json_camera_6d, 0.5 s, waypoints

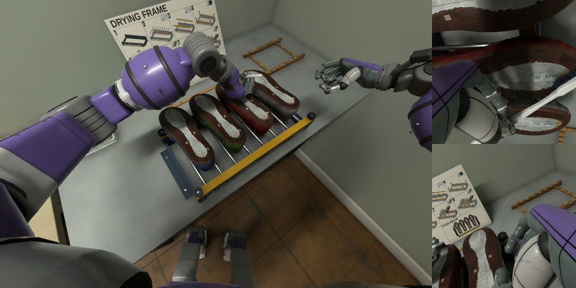R 308 -186 480, -82 30 49, -2 -87 50, 13, tips 17 27 107, 17 67 108, 6 44 74, -10 40 66. L 96 -221 524, 60 -55 58, -22 -81 -54, 0, tips 15 -38 124, 21 -52 125, 3 -52 124, -12 -52 121. Base. Head 6 63. Camera 536, 0 -45 -89
{"right": {"position": [0.308, -0.186, 0.480], "rotation": [-0.575, -0.400, -0.714, -0.020, -0.865, 0.501], "gripper": 0.013, "thumb": [0.017, 0.027, 0.107], "index": [0.017, 0.067, 0.108], "middle": [0.006, 0.044, 0.074], "ring": [-0.010, 0.040, 0.066]}, "left": {"position": [0.096, -0.221, 0.524], "rotation": [-0.770, -0.201, 0.605, -0.216, -0.811, -0.543], "gripper": 0.000, "thumb": [0.015, -0.038, 0.124], "index": [0.021, -0.052, 0.125], "middle": [0.003, -0.052, 0.124], "ring": [-0.012, -0.052, 0.121]}, "base": [0.000, 0.000, 0.000], "head": [0.100, 1.099]}

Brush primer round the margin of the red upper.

{"right": {"position": [0.307, -0.186, 0.480], "rotation": [-0.575, -0.400, -0.714, -0.020, -0.865, 0.501], "gripper": 0.013, "thumb": [0.017, 0.027, 0.107], "index": [0.017, 0.067, 0.108], "middle": [0.006, 0.044, 0.074], "ring": [-0.010, 0.040, 0.066]}, "left": {"position": [0.084, -0.188, 0.504], "rotation": [-0.772, -0.200, 0.604, -0.215, -0.811, -0.543], "gripper": 0.000, "thumb": [0.019, -0.073, 0.106], "index": [0.019, -0.030, 0.113], "middle": [0.004, -0.044, 0.120], "ring": [-0.012, -0.048, 0.119]}, "base": [0.000, 0.000, 0.000], "head": [0.100, 1.098]}
